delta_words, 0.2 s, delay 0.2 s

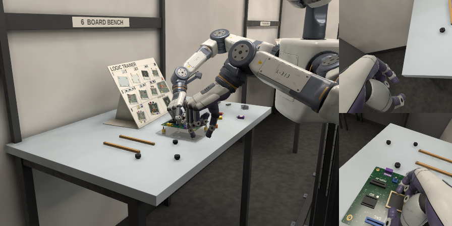R 70 391 1251, 35 91 -22, -53 0 -85, 19, tips 17 23 107, 17 69 108, 6 45 63, -10 43 56, -22 41 51. L 81 272 783, 0 100 0, 100 0 3, 13, tips 15 -27 124, 15 -67 126, 7 -43 74, -10 -41 66, -22 -39 59. Base. Camera 433, 0 27 96, 100 0 0

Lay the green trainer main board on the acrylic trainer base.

R down 3 away 1 cw 1 tipleft 1 close 15t500509496i502489495m500500500r500500500l500500501 L right 0 close 1t500500500i499500500m500501499r500500500l500500500 B500500500
